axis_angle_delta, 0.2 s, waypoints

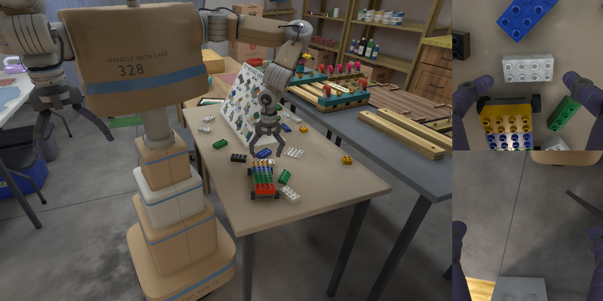R 319 -260 306, 0 0 -100, 0 100 0, 126, tips 0 -74 146, 0 74 147. L 294 329 52, 0 0 -100, 50 86 0, 74, tips 0 46 146, 0 -45 146. Base. Camera 934 -204 604, -73 41 -54, 50 86 -3

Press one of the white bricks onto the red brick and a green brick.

right position: 0.0 -0.1 0.0; rotation: 0.27 -0.96 -0.11 0.1
left position: -0.1 0.0 -0.7; rotation: -0.14 0.14 0.98 0.7; gripper: 7.5; thumb: 0.0 0.0 0.0; index: 0.0 0.0 0.0
base: -0.1 0.0 0.1
